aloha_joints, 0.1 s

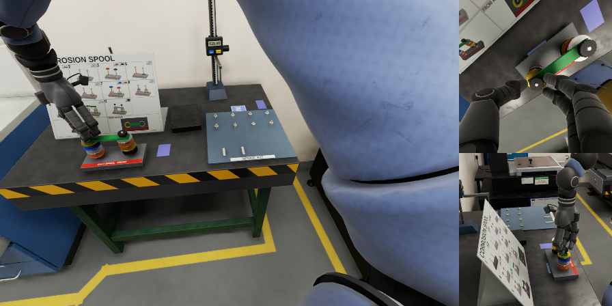R joints 135 -11 -139 86 -32 47 -22, 783 197 127, 0 0 -100, -82 -57 0, 29, tips 0 -26 176, 15 25 178, -15 25 178. Torso joints 510. Base. Camera 133 -32 530, 67 -27 -69, -38 -93 0
[2.348, -0.196, -2.428, 1.502, -0.563, 0.814, -0.390, 0.19, 0.000, -0.026, 0.176, 0.015, 0.025, 0.178, -0.015, 0.025, 0.178, 0.510, 0.000, 0.000, 0.000]

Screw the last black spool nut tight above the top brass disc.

[2.386, -0.235, -2.502, 1.514, -0.424, 0.837, -0.779, 0.19, 0.000, -0.026, 0.176, 0.015, 0.025, 0.178, -0.015, 0.025, 0.178, 0.510, 0.000, 0.000, 0.000]
